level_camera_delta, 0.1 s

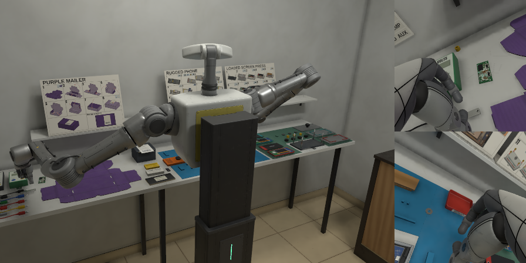R 283 742 1931, 0 100 0, -23 1 97, 5, tips 17 35 122, 18 66 124, 7 47 80, -11 43 72. L -807 839 1475, 9 99 7, 63 0 -78, 5, tips 17 -35 122, 19 -66 123, 7 -47 80, -11 -44 71. Base. Camera 896, 1 35 93, 100 -2 0

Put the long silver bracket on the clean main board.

R502501501500500500499t500500500i500500500m500500500r500500499 L502498501500500500501t500500500i500500500m500500500r500500500 B500500500
